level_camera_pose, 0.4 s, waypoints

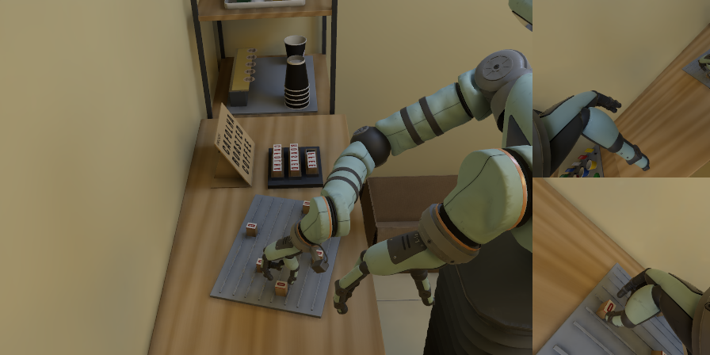R -20 845 740, 0 100 -1, -96 0 28, 18, tips 13 18 105, 13 61 105, 5 37 62. L 110 512 410, 0 100 0, 100 0 -3, 81, tips 13 10 103, 18 -89 104, 3 -89 105. Base. Camera 903, -4 62 79, 100 6 0
R495711435500600499404500528018t500500500i500500500m500500500 L528628352500600500600500497081t500500500i500500500m500500500 B500500500

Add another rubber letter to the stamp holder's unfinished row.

R495717435500600499404501528018
